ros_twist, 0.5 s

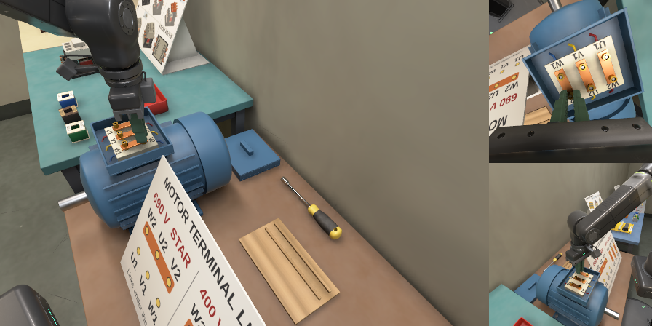R 460 192 257, 0 0 -100, 56 83 0, 9. Base. Camera 270 -278 629, 52 49 -70, 69 -72 1

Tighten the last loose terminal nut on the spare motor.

twist: {linear: {x: 0.000, y: 0.000, z: 0.000}, angular: {x: -0.01, y: 0.00, z: -2.20}}
gripper: {position: 0.000}
cmd_vel: {linear: {x: 0.000, y: 0.000}, angular: {z: 0.000}}
